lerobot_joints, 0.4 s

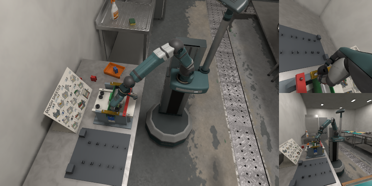R joints 50 25 94 24 -1, 468 -467 226, -1 -1 -100, 65 -76 0, 14, tips 15 26 124, 15 65 125, 7 45 63. Torso joints 645. Base. Camera 1099 -242 1305, -59 -7 -80, -14 99 2
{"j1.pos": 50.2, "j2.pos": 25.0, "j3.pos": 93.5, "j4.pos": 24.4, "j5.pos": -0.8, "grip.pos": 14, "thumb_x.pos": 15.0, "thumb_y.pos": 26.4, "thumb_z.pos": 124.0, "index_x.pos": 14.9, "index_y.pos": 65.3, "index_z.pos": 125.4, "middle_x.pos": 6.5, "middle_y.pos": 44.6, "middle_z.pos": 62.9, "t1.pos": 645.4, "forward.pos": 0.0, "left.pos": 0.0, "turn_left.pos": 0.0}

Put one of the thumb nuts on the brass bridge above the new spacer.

{"j1.pos": 50.2, "j2.pos": 25.6, "j3.pos": 93.8, "j4.pos": 23.6, "j5.pos": -0.7, "grip.pos": 0, "thumb_x.pos": 16.2, "thumb_y.pos": 41.9, "thumb_z.pos": 119.7, "index_x.pos": 17.7, "index_y.pos": 49.9, "index_z.pos": 120.4, "middle_x.pos": 6.5, "middle_y.pos": 44.7, "middle_z.pos": 63.0, "t1.pos": 645.4, "forward.pos": -0.1, "left.pos": 0.0, "turn_left.pos": 0.0}
